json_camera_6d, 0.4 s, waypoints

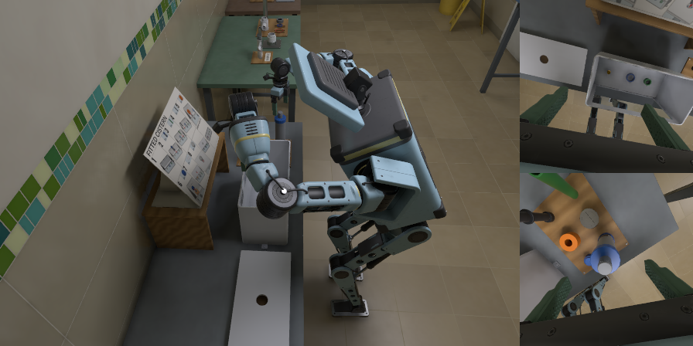R 101 -325 1775, 5 73 69, 47 -62 63, 110. L -46 -58 1233, 4 71 70, 7 -70 71, 110. Base. Camera 1264, -4 -71 -70
{"right": {"position": [0.101, -0.325, 1.775], "rotation": [-0.882, -0.290, 0.371, 0.468, -0.623, 0.627], "gripper": 0.110}, "left": {"position": [-0.046, -0.058, 1.233], "rotation": [-0.997, -0.017, 0.076, 0.066, -0.701, 0.710], "gripper": 0.110}, "base": [0.000, 0.000, 0.000]}

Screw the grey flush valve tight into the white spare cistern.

{"right": {"position": [0.099, -0.321, 1.774], "rotation": [-0.908, -0.257, 0.331, 0.416, -0.641, 0.645], "gripper": 0.110}, "left": {"position": [-0.045, -0.058, 1.233], "rotation": [-0.997, -0.017, 0.076, 0.066, -0.701, 0.710], "gripper": 0.110}, "base": [0.000, 0.000, 0.000]}
